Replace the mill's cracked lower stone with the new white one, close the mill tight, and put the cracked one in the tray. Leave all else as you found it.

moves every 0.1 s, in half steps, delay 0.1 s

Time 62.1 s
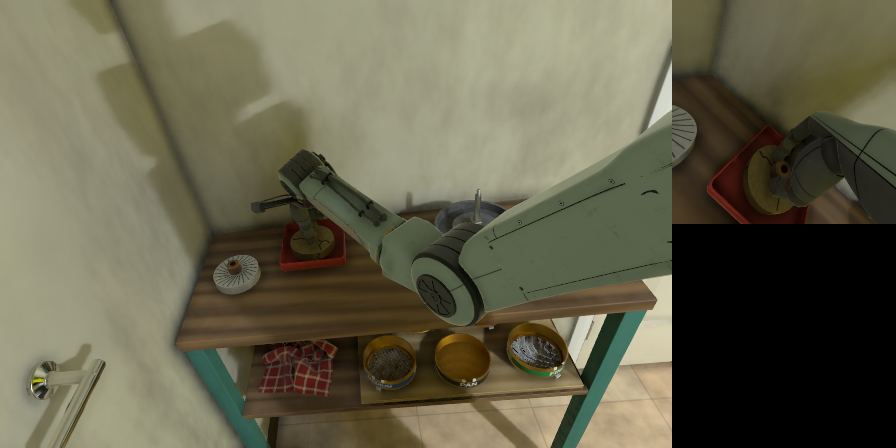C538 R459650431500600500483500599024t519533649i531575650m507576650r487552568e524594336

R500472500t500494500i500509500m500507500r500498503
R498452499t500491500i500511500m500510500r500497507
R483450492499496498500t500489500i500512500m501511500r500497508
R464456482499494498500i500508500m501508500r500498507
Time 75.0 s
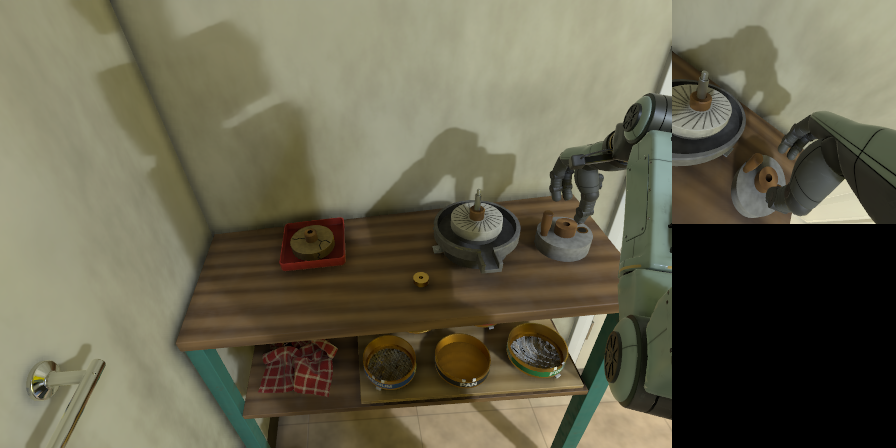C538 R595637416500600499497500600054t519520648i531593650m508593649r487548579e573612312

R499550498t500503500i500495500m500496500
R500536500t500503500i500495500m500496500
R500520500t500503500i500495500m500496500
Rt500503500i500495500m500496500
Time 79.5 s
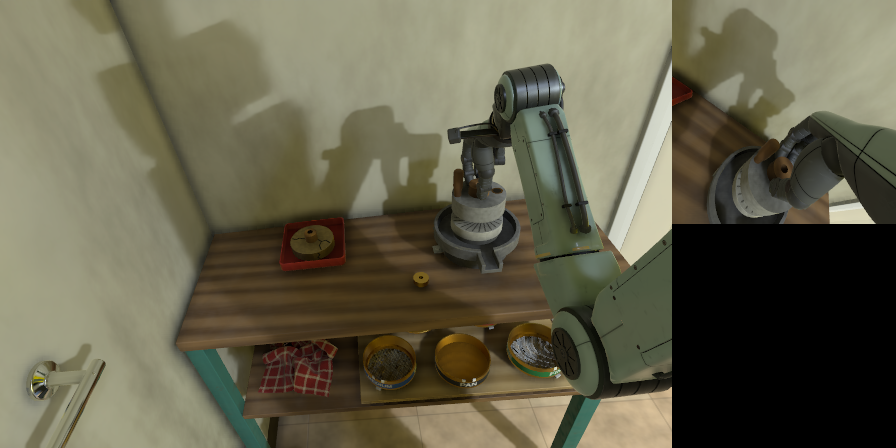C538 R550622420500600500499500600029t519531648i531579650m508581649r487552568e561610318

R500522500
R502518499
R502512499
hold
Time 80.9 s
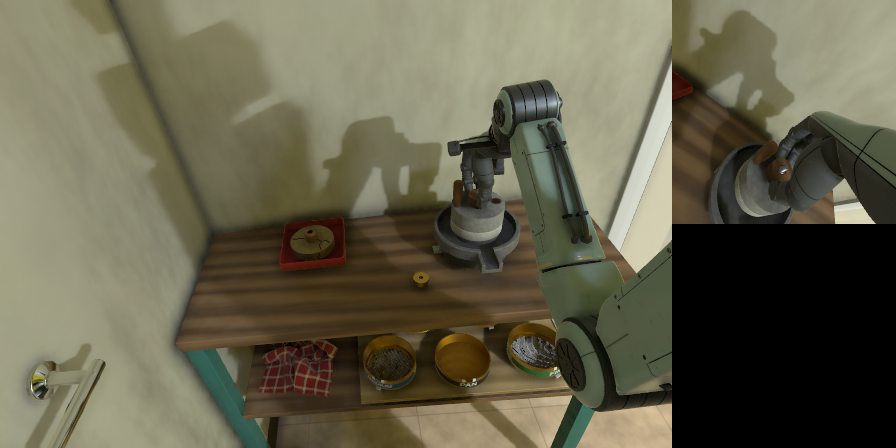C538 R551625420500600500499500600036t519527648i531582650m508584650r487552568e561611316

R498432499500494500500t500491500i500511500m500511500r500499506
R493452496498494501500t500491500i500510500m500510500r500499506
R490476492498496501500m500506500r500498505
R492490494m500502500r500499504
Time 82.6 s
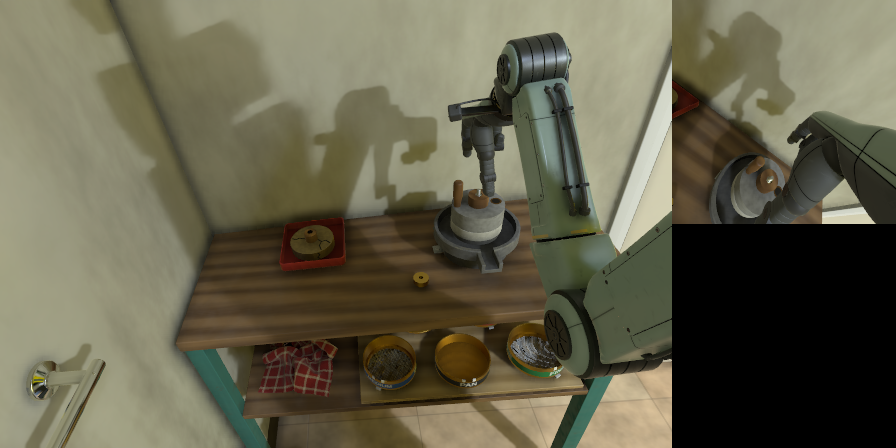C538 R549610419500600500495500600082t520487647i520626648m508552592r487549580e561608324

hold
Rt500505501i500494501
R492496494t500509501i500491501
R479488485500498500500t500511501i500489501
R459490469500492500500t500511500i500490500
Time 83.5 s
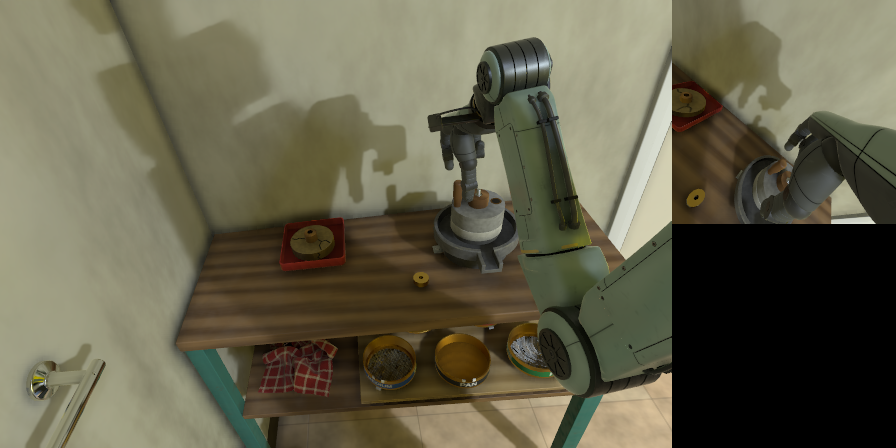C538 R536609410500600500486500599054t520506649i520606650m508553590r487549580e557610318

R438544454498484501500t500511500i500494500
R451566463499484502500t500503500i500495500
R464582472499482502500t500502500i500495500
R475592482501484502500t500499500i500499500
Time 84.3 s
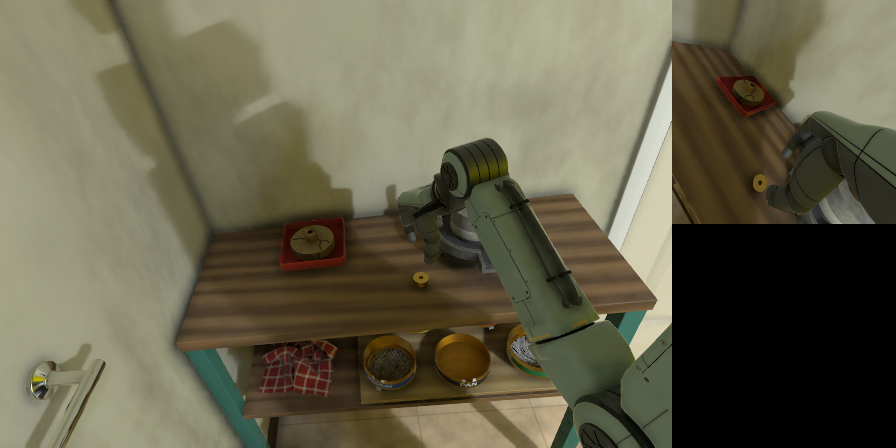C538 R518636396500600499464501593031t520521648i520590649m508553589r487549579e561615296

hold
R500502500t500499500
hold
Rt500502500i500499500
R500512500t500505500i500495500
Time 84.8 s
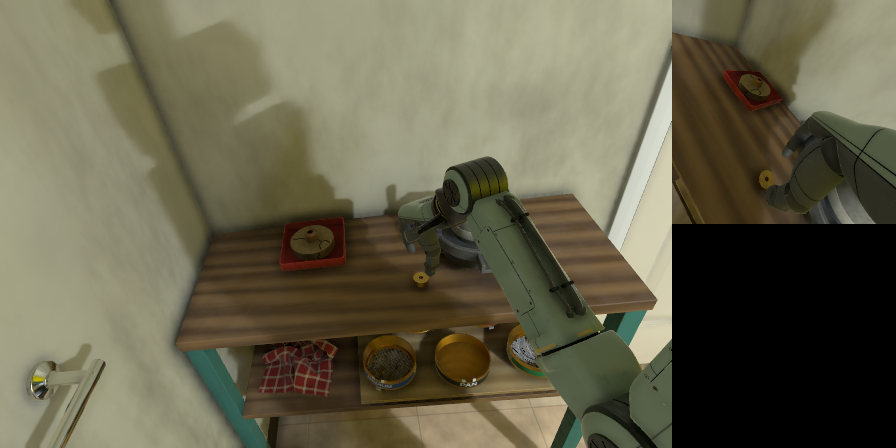C538 R518644396500600500461501592033t520520649i520592650m508552590r487548580e561615294

R500528500t500505500
R499542498501500502500t500505500i500495500
R499550498t499504500i500494500
R500546500t499504500i500494500
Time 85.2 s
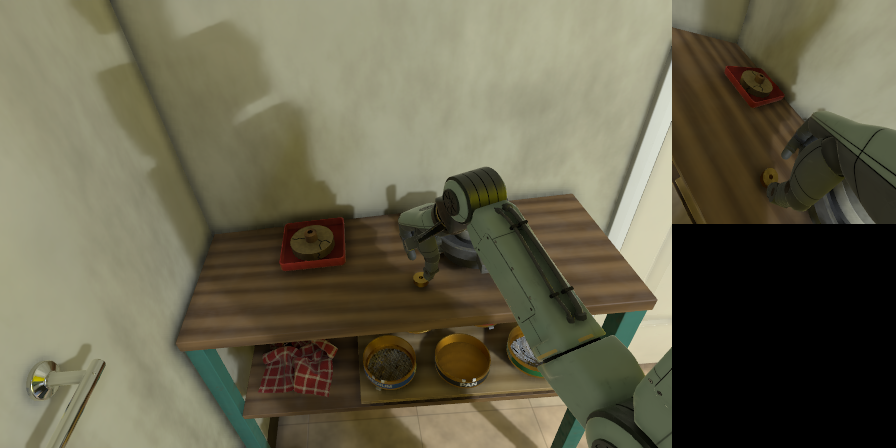C538 R518649396500600499461500592025t520525649i520588650m508552590r487548580e562615292

R500538500t500504500i501494500
R500524500t500505500i500494500
Rt500505500i500494500
Rt500505500i500494500
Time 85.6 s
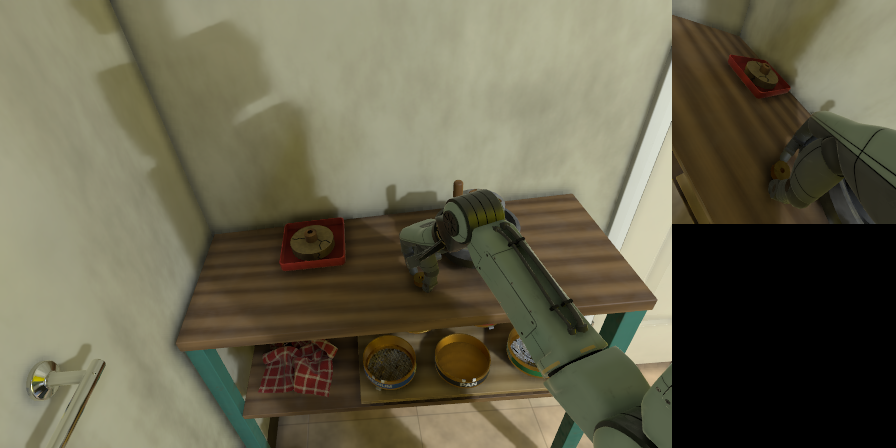C538 R518658396499600500461500592017t519530649i520581650m508552590r487548580e563615290

Rt500501500i500498500
Rt501508498i502492498m500500498r500500498
Rt501514496i502486496m500499496r500500496
Rt502519495i503482494
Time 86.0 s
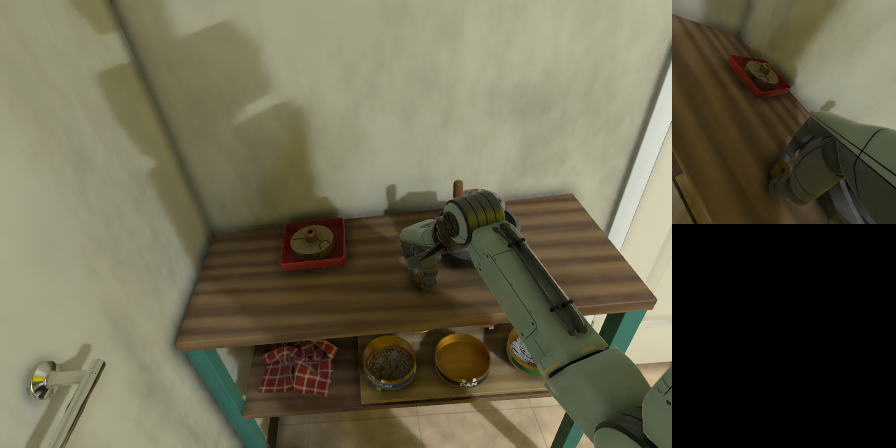C538 R518658396499600500461500592014t519532649i521578651m508552589r487548580e563615290

Rm500500496r500500496
Rt502519495i503481494m500500496r500500497
Rm500500496r500500497
Rm500500496r500500497
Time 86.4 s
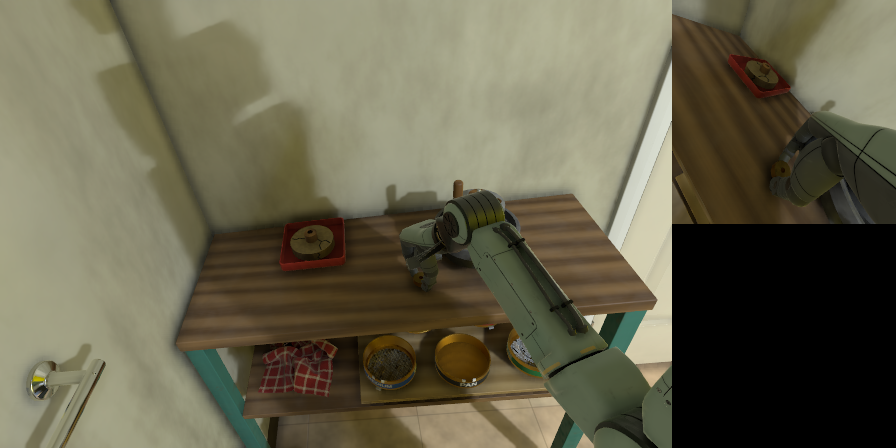C538 R518658396499600500461500592012t519533649i521576650m508552585r487549575e563615290

R500480500500498500500
R500452500500494500500m500500496r500501497
R502426501500492500500
R505406503500488500500t503519495m500501497r500501497
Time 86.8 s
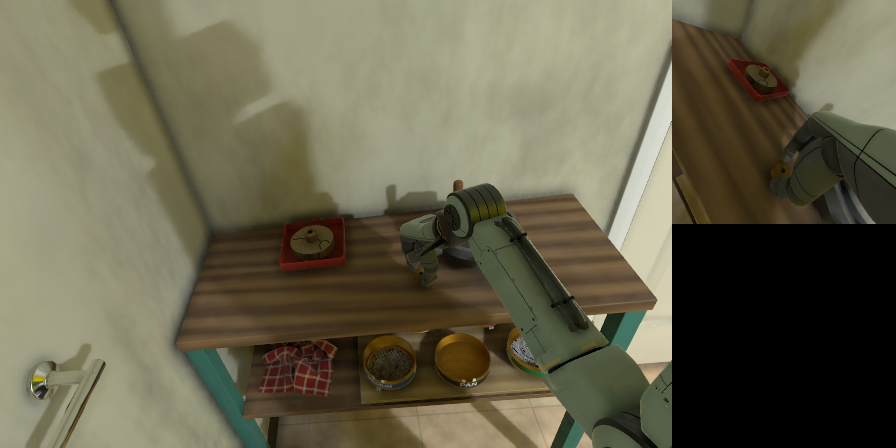C538 R518653396499600500459500591012t519533649i521576650m508552580r487549571e563615291

R508398506500486500500
R511398510500486500500m500502498r500501498
R516398514499484498500
R526400520498482499500r499502499
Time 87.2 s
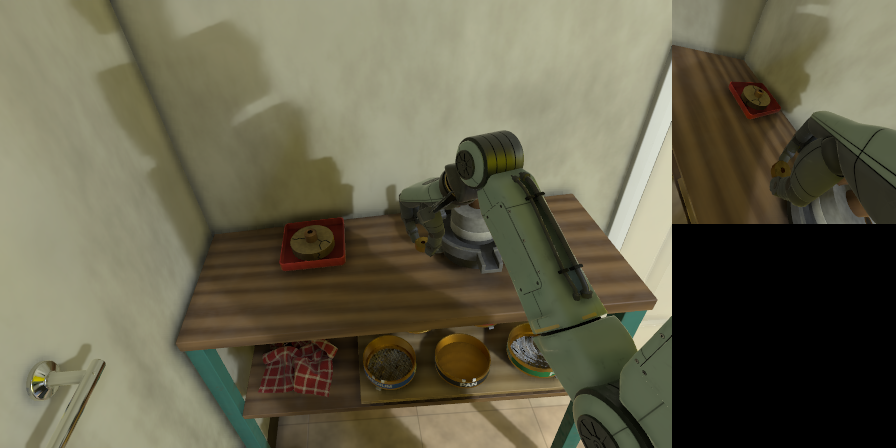C538 R520631397499600501451499587012t519533649i521576650m508553576r487550568e560614299

R539412529498482501500
R549428539498484501500
R562450548498486501500
R572472554499486498500
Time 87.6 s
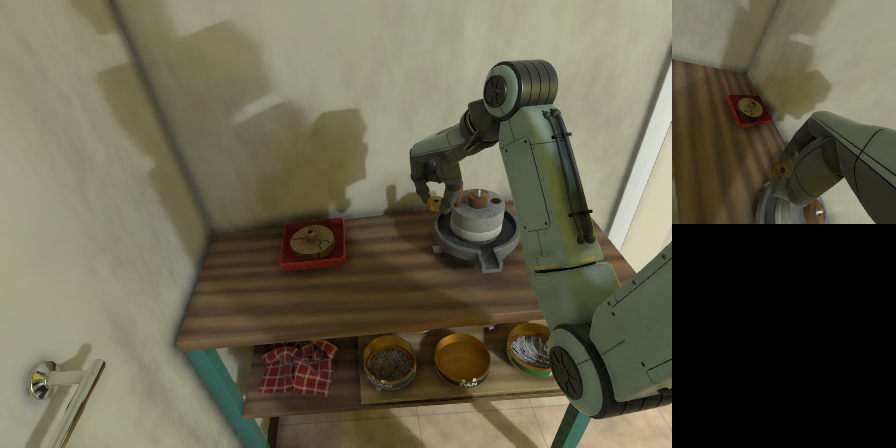C538 R528612403499600501440499580013t519533649i521576650m508554576r486552567e560611317

R577488556499484498500
R577496558500484500500
R565504549500488500500
R544510534
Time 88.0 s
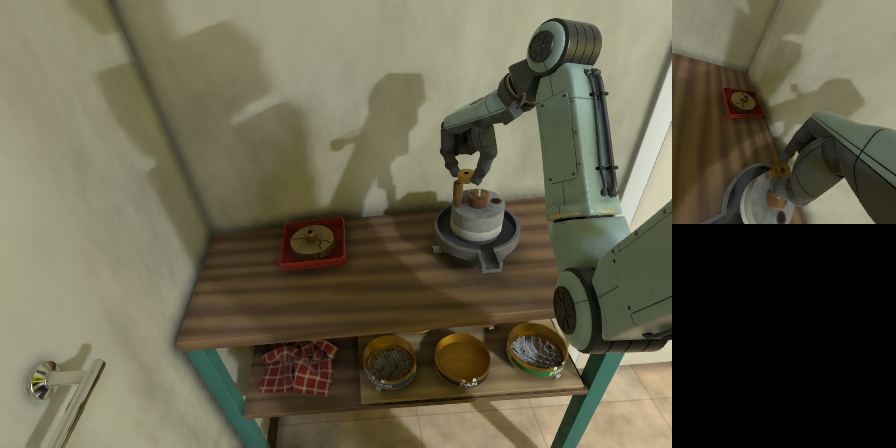C538 R544609415499600500431500572013t519533649i521576650m508554576r486552567e566606331

R523510517502498499500
R507504504
hold
hold
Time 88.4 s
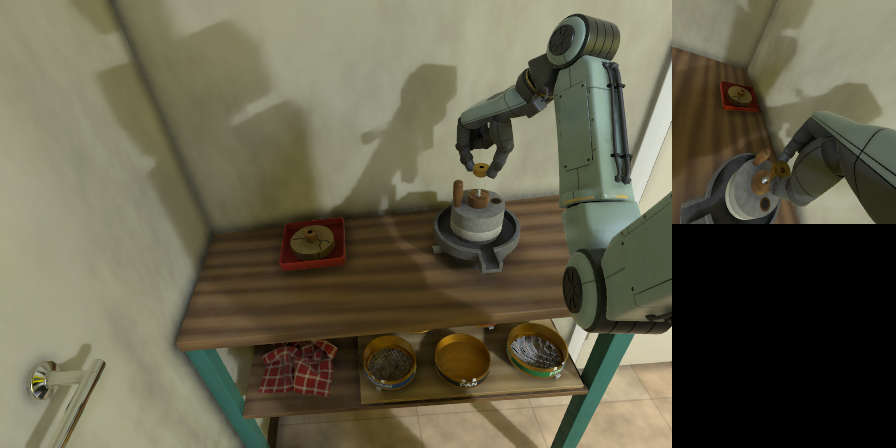C538 R551610420499600500428499570013t519533649i521576650m508554576r486552567e569604334

R498518501t504519495i502482495
R498534501
R498534499
R499528498
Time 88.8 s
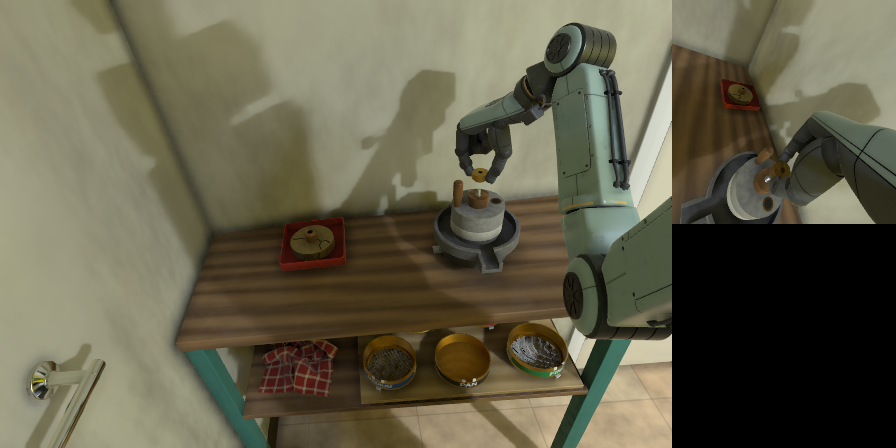C538 R550614420499600500429499570013t520533649i521576650m508554576r486552567e568605332

R500522500
R500516500
R500512500
R500510500
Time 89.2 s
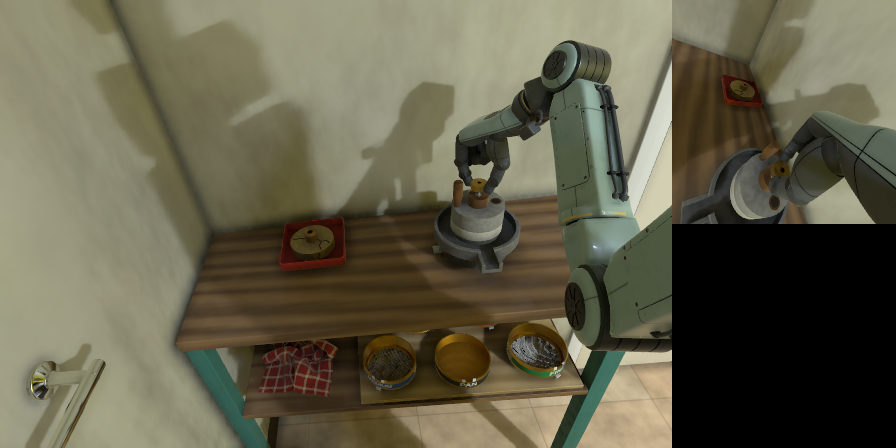C538 R550619420500600500429499570013t521533649i521576650m508554575r486552567e568606329

R500506500
hold
hold
R500502500500528500500
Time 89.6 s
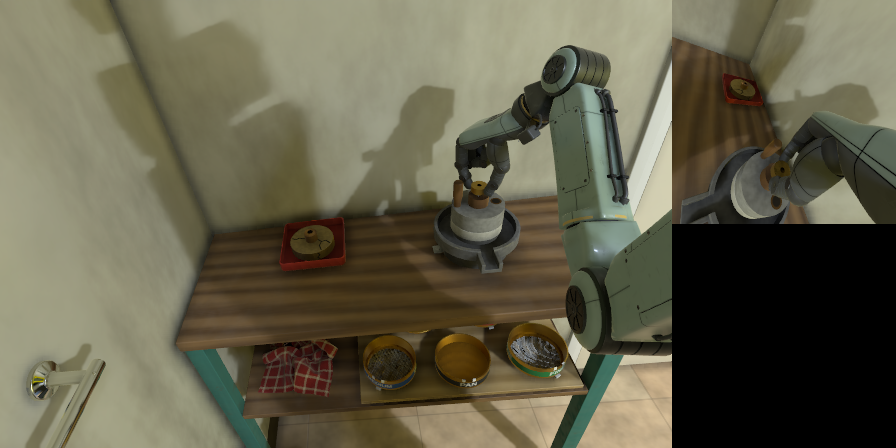C538 R550621420500600501429499570013t521533649i521576650m508554575r486552567e568606328

R500502500500558500500
R500502500500568500500
R500502500500570500500
R500502500499570498500
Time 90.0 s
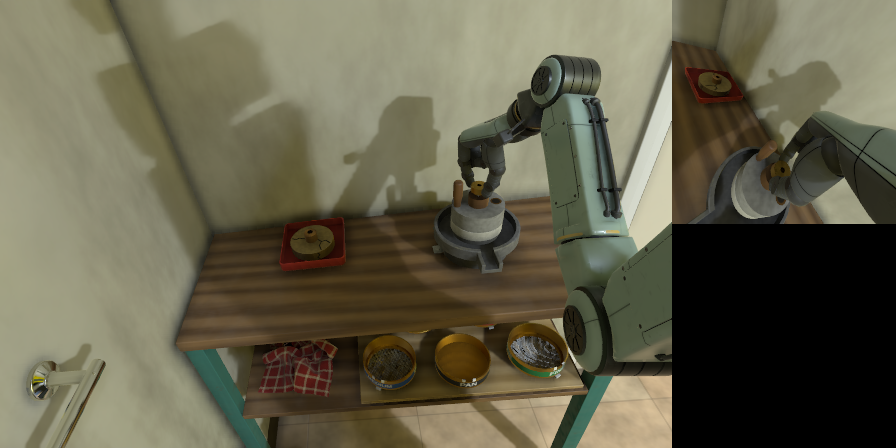C538 R550621420499600500450499587013t520533649i521576650m508554575r486552567e565609322

R500500500499564498500
R500500500502540499500
R500502500502514499500
hold
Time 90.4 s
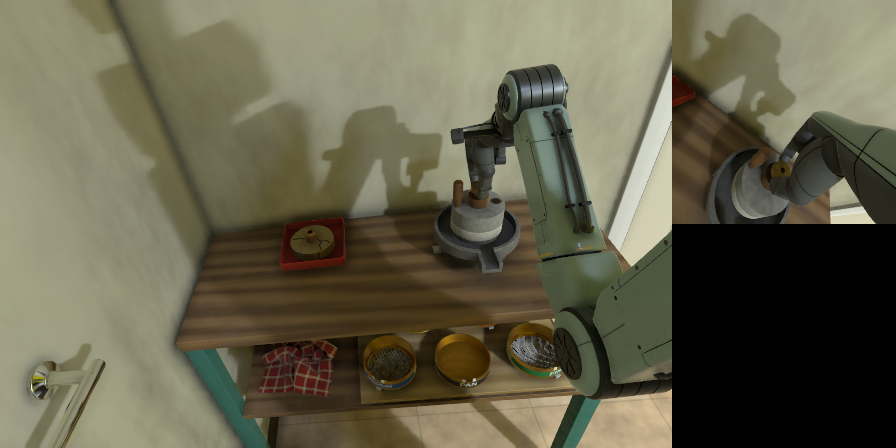C538 R551621420500600501498499600013t520533649i521576650m508554575r486552567e562610318

R500500500
Rt501515496i502486496
Rt500505499i500495499
Rt500499500i500501500
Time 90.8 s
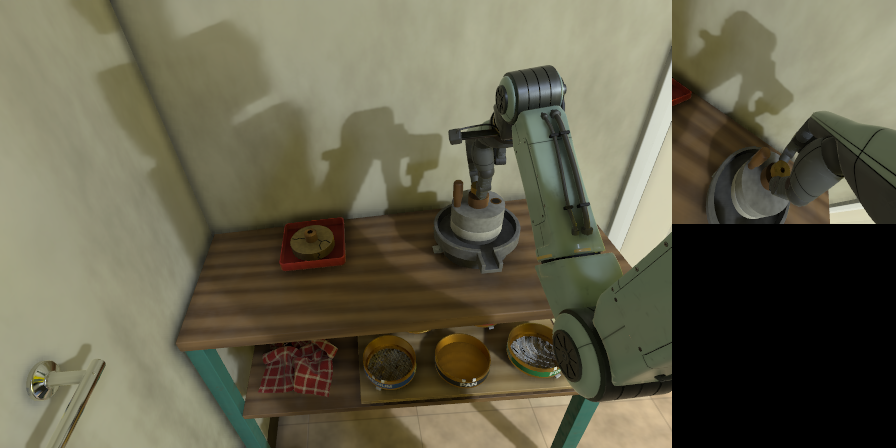C538 R551621420500600501499499600013t520533649i521576651m508554575r486552567e561610318

R500502500
Rt500499500
Ri500501500
Rt500497500i499503500
Rt500494499i499507499m500498503r500498503
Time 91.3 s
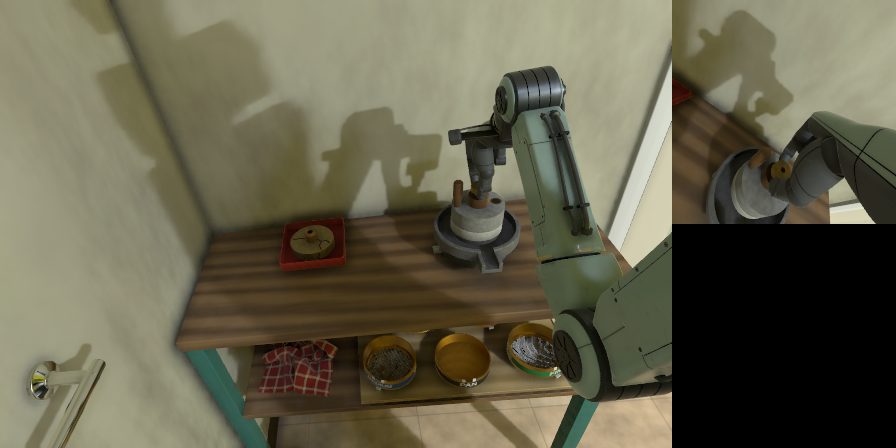C538 R551621420500600501499499600016t520531649i520579651m508554576r486552567e561610318

Rm500499505r501497507
Rt500499500i500503500m500498509r501497508
R504498499t500502500m500499509r501498507
R520500499498500501500i500499500m500500504r500500505
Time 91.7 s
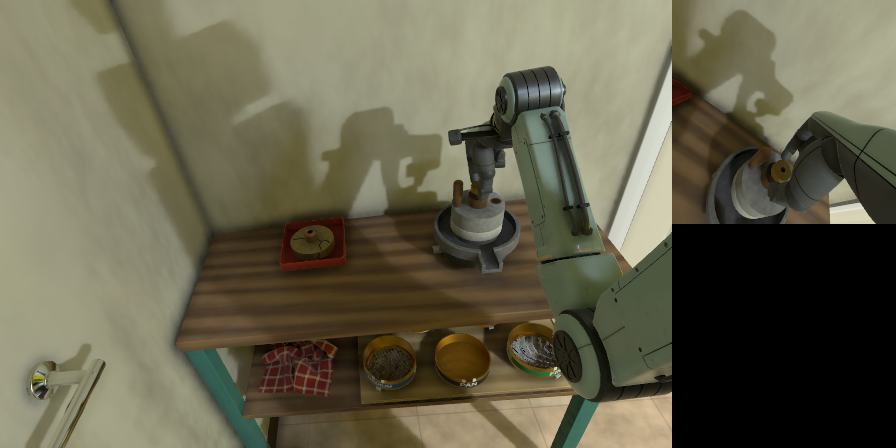C538 R551621420500600501499499600023t520526648i520585650m508552583r487549575e561610318

R536500503m500500503r500500504
R524500529m500500503
R500500549
R491500529
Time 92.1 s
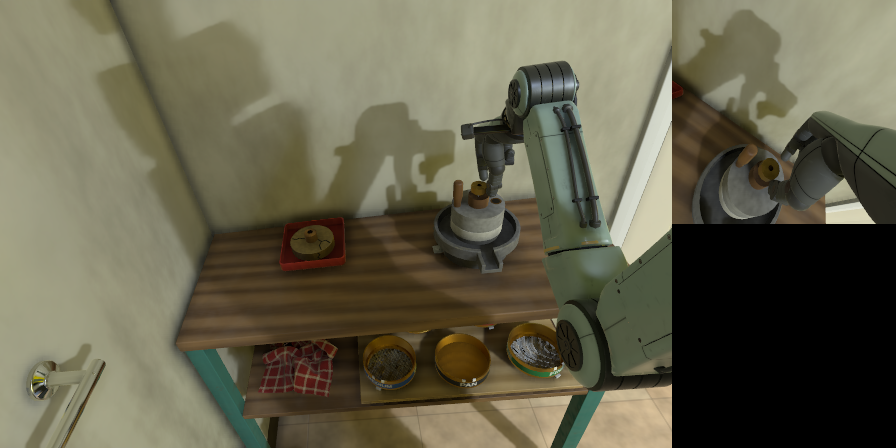C538 R556621423500600500499500600020t520528648i520584650m508551587r487548579e563610320

R490500494t502504500m499501501
R484500479t505506500
R478500479t506505500
R472500487t508504500
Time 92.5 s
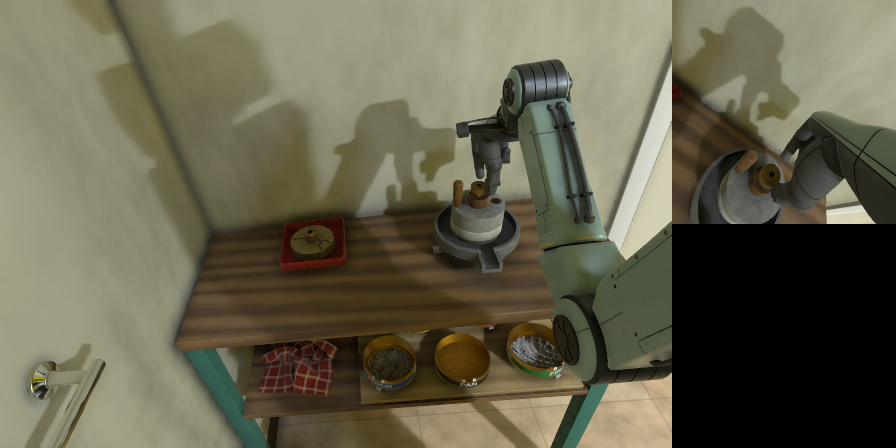C538 R554621424500600500499500600022t514527648i520584650m508552589r487548580e562609322

R468500498
R470500510t509506500
R474500511t507508500
R488500476t504510499
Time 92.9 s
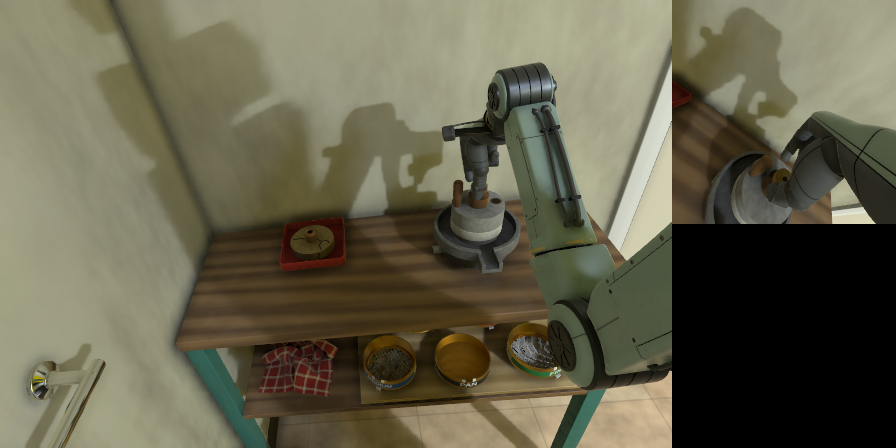C538 R548621424500600500499500600024t522524649i520584650m508552589r487548580e561609321

R500500444t501508499
R510500458t497501499
R517498494t496497500
R524502506t496496500i500495499
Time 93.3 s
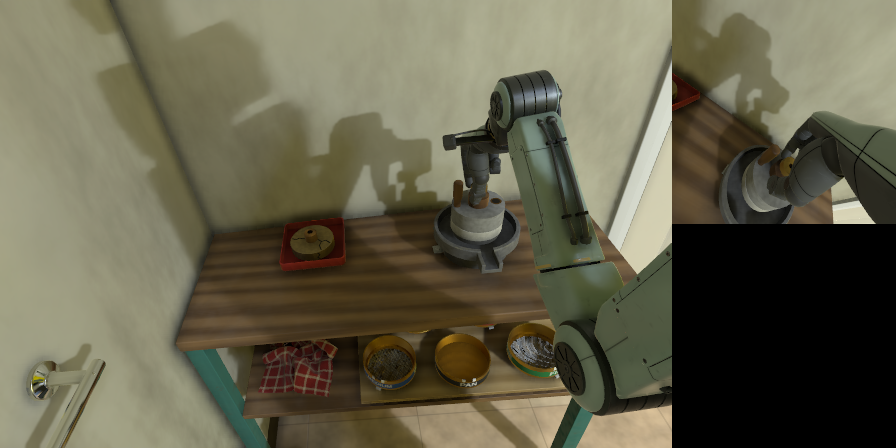C538 R548621417500600501498499600019t523532648i520589651m507552589r487548580e561611315

R530502503i499493499
R529500492
R524500481t499499500i500493499
R516500475i500492499
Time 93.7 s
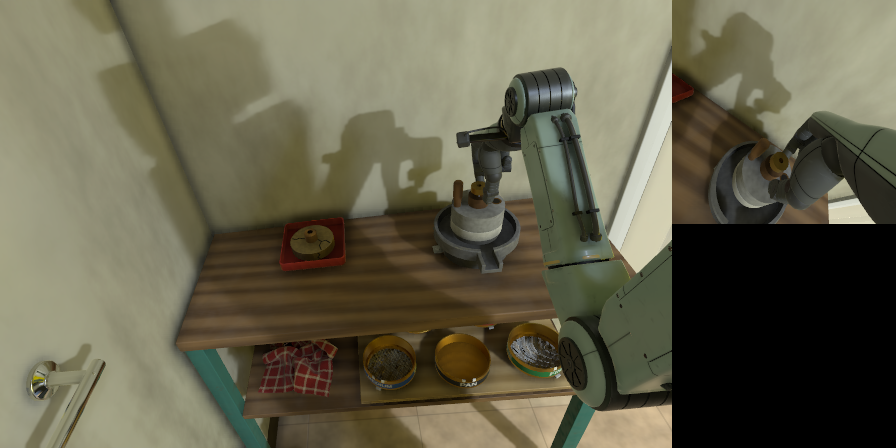C538 R554621417500600500499500600022t520529648i519588650m507552589r487548580e562611315

R509500479i501490499
R511502510
R512502545i501489498
R499500566
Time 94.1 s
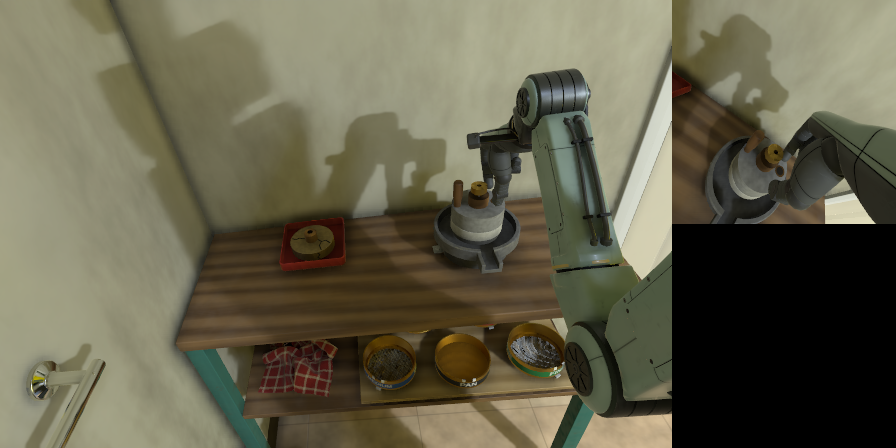C538 R557621417500600500499500600019t520529648i520581650m508552589r487548580e563612314

R484500566i500502500
R485500529i499505501
R489498490i499505501
R486498477t505505500
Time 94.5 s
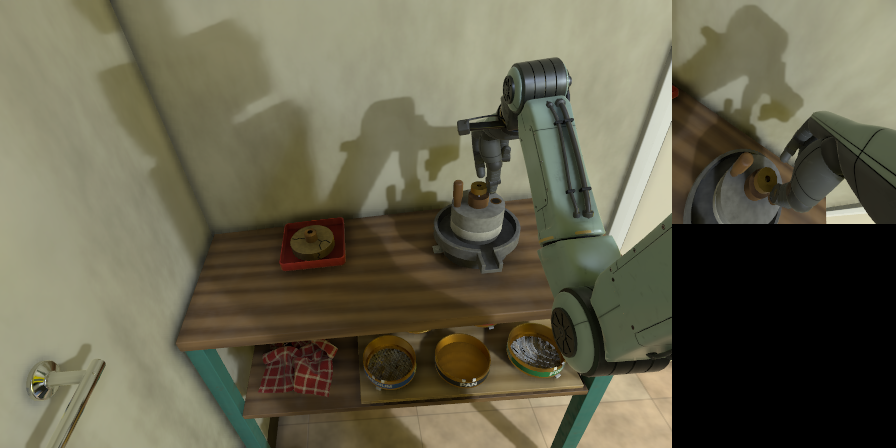C538 R555621426500600499499501600022t515526648i520582650m507552589r487548580e563608323

R478498479t506503500
R472500489t508503500
R469502500
R470500510t509505500
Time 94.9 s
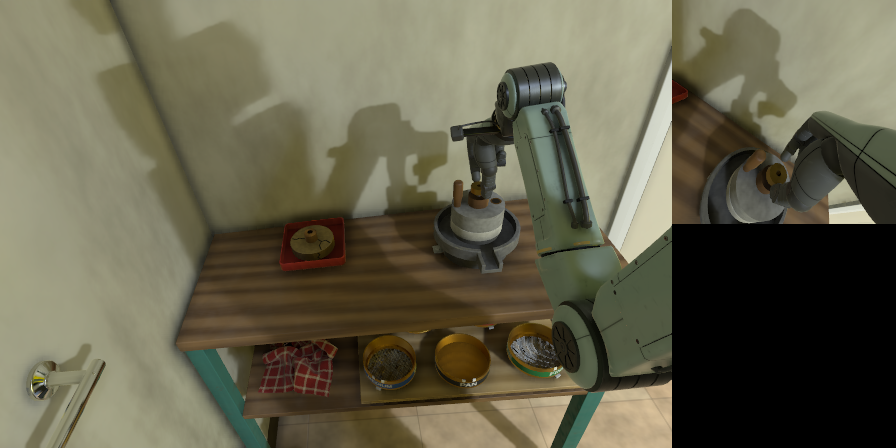C538 R552621423500600500499500600023t515525649i520583650m507552589r487548580e562610320

R475500508t506508500
R490500476t503509499
R500500444t500508499
R510498460t497501500
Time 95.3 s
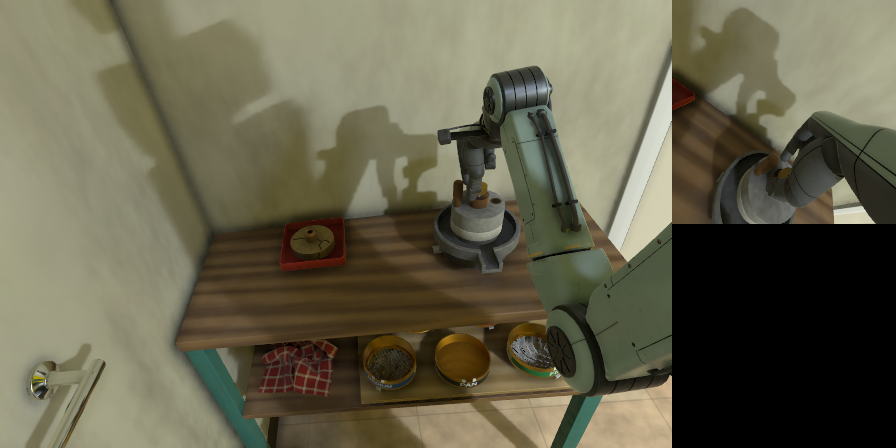C538 R547621420500600500499500600017t524531649i520583650m507552589r487548580e560610319

R519498493t496497500
R527502507t496496500
R530502503i500494499
R527500491i500494499
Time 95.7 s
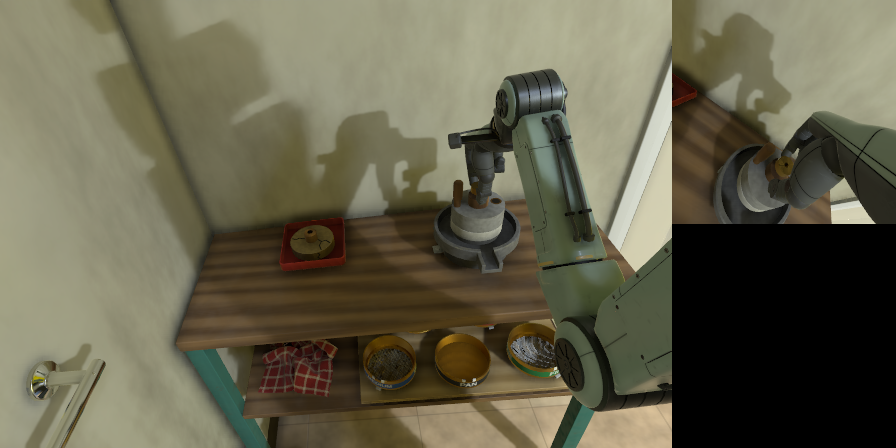C538 R551621418500600500499500600022t520529649i520588651m507552589r487548580e561611316

R524500481i500493499
R516500475i500492499
R509500479i501490499
R511500510i501489498
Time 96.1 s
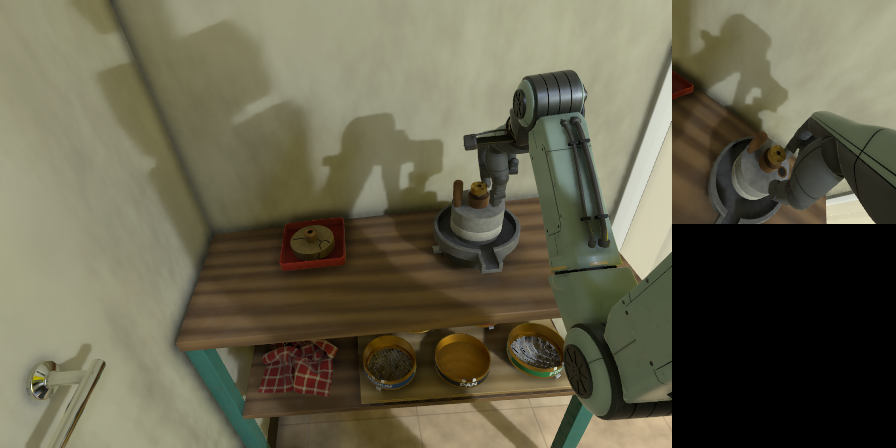C538 R555621415500600501499499600023t520529648i519589651m508552589r487548580e563612313

R512500546i501488498
R501500566
R486500564i500502500
R483500529i499505501
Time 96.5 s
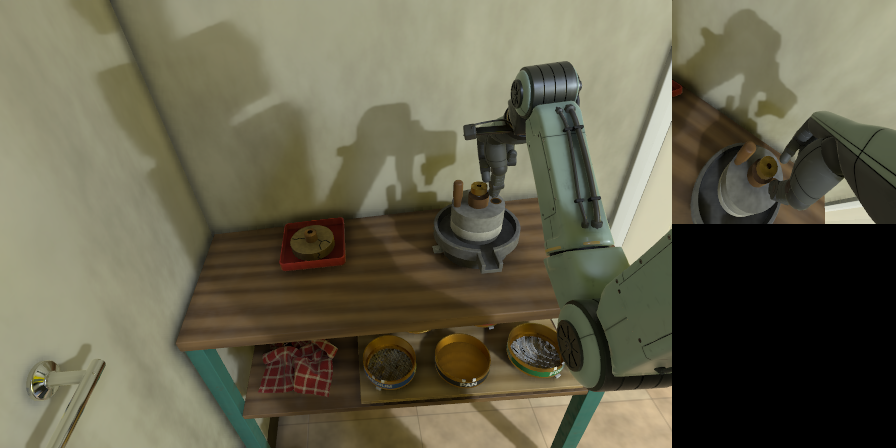C538 R556621424500600499499500600017t519529648i521578649m508552589r487548580e563610320

R488498493i499505501
R486498479t505504500
R478500479t507503500
R472502489
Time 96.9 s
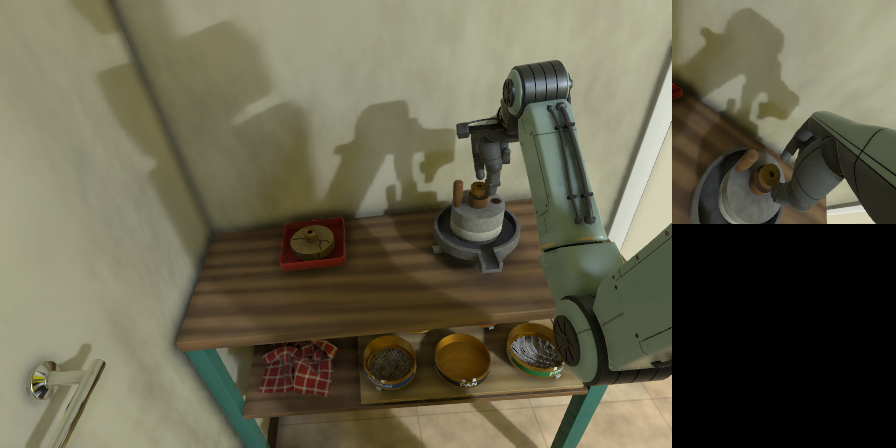C538 R554621424500600500499500600021t515527648i520583650m507552589r487548580e562609322

R468502498t509504500i500501500
R471500510
R476500510t507508500
R488498476t503509499
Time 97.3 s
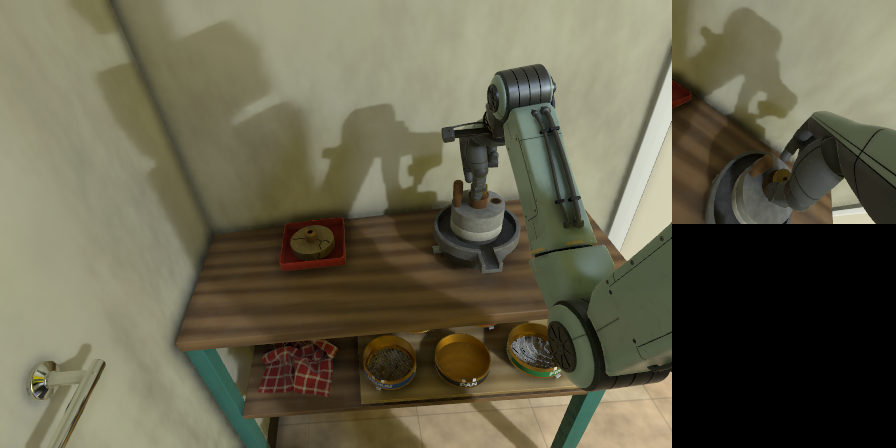C538 R549622423500600500499500600025t521524649i520583650m507552589r487548580e561609321

R500500444t500508499
R512500458t497501500
R519498493t496497500
R525502508t496496500
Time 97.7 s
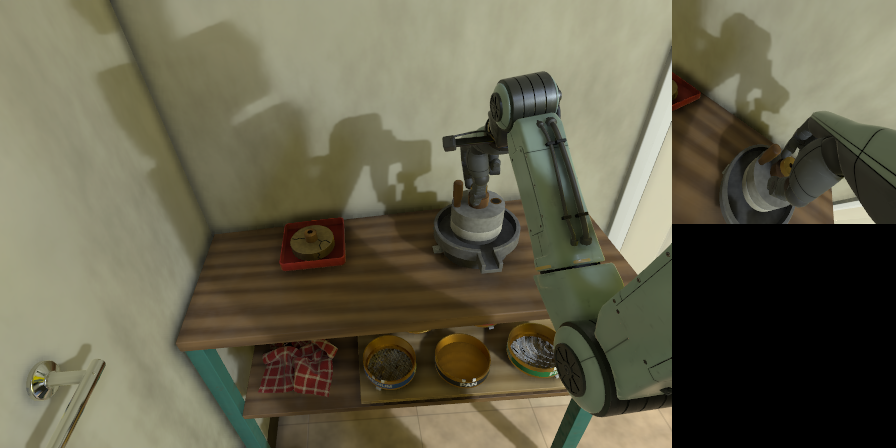C538 R547621416500600501499499600018t523532648i521588650m507552589r487548580e561611315

R530502505i499494499
R531500492i499494499
R524498481i499493499
R516500475i500492499
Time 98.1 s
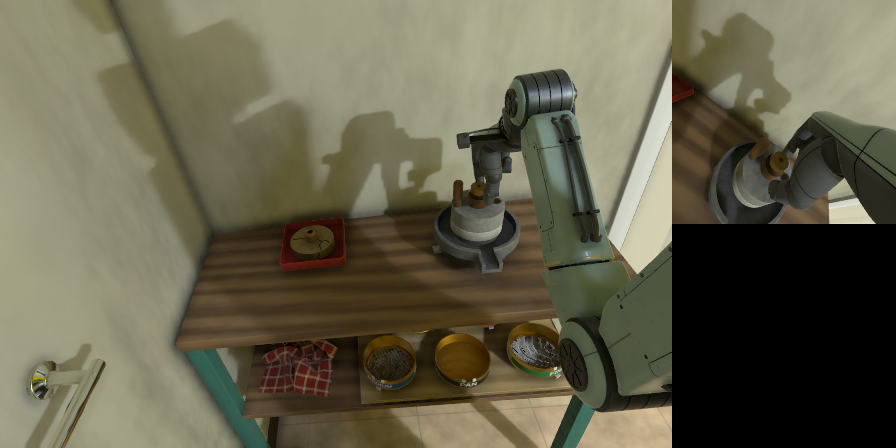C538 R554622417500600500499500600022t520529648i519588650m507552589r487548580e562611315

R509500479i501490499
R511500510i501489498
R515500542i501489498
R510500537i500493499m500500501
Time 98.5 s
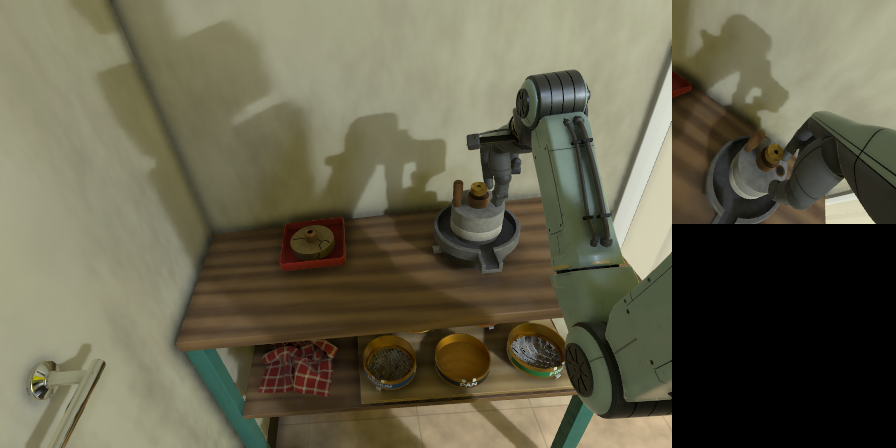C538 R557621417500600500499500600019t520529648i520581649m508552589r487548580e563612314

R504500515i499502501
Ri499505501
hold
hold
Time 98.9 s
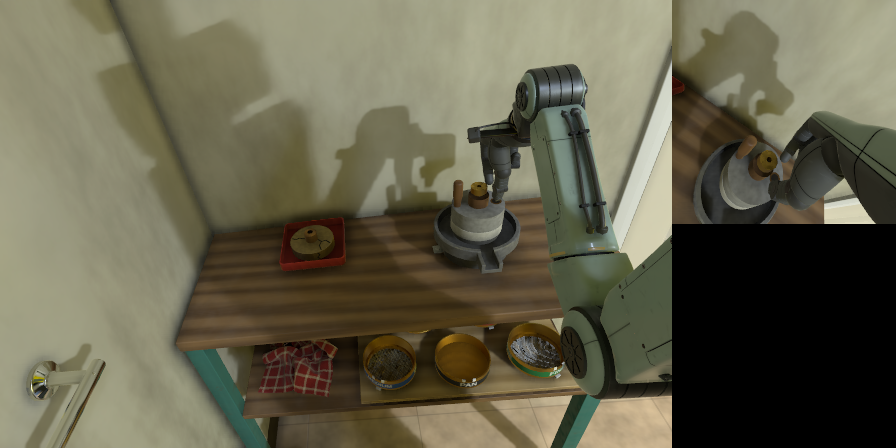C538 R558622420500600500499500600019t520529648i520581650m508552590r487548580e564610318

hold
R489502530i500501500
R479500553
R481498530
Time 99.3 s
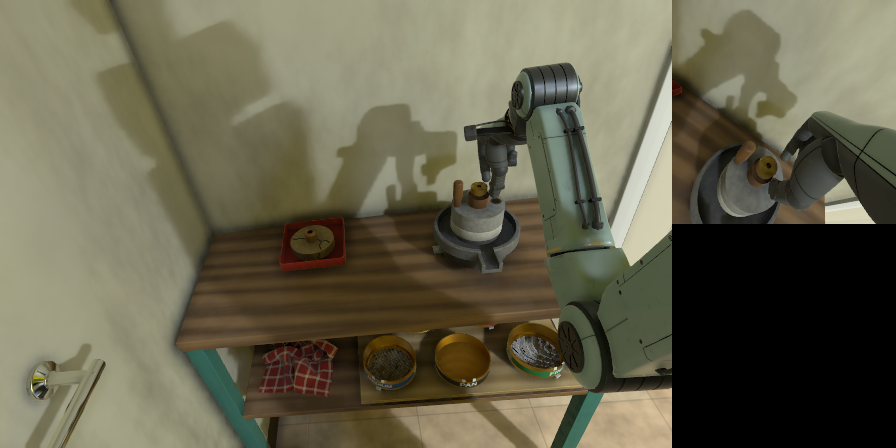C538 R556622424500600500499500600020t519528648i520583650m508552590r487548580e563610320

R488500493
R486500479t505505500
R480500478t507504500
R472500487t508503500
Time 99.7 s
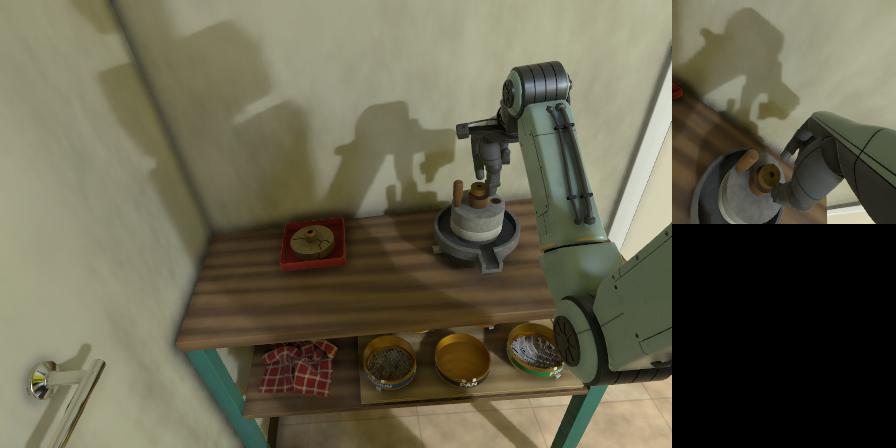C538 R554621424500600500499500600022t514527648i520583650m508552590r487548580e562609321

R468500498t509504500
R471502510t509506500
R476500510t506508500
R488500476t503509499
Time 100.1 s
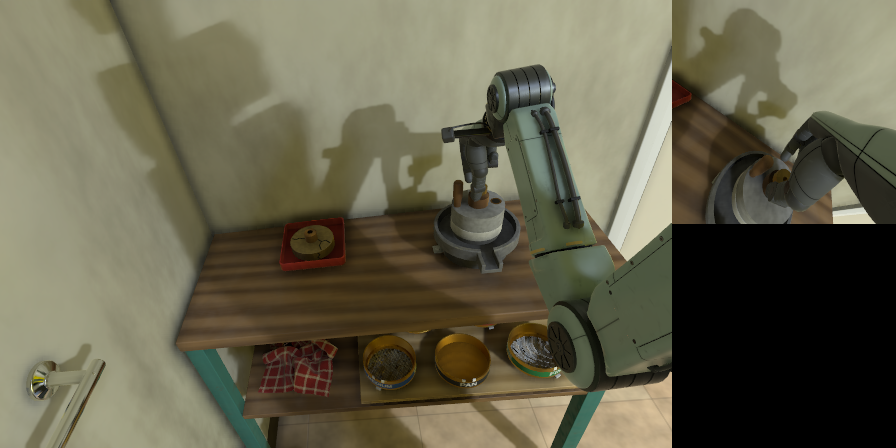C538 R548622424500600500499500600024t523525649i520583650m508552590r487548580e561609321

R502500444t500508499
R512498458t497501500
R519498493t496497500
R525502508t496496500
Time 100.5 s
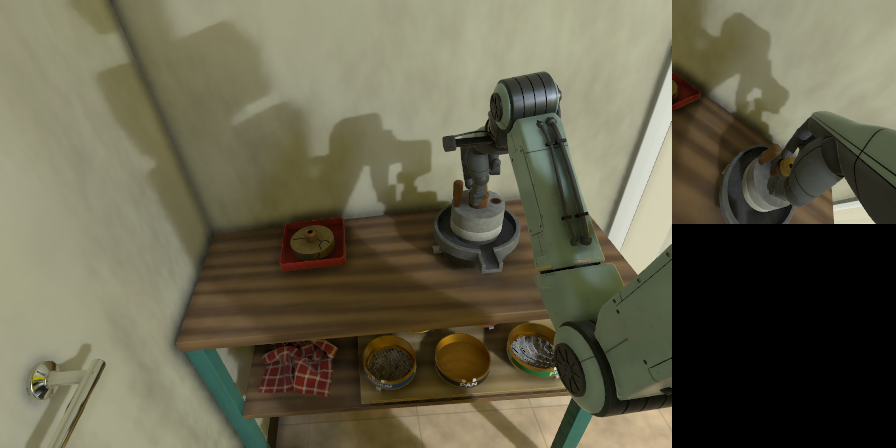C538 R548621416500600501498499600019t523532649i521589651m508552590r487548580e561611315

R530502505i499494499
R529500492i499494499
R524498481i499493499
R516500475i500492499
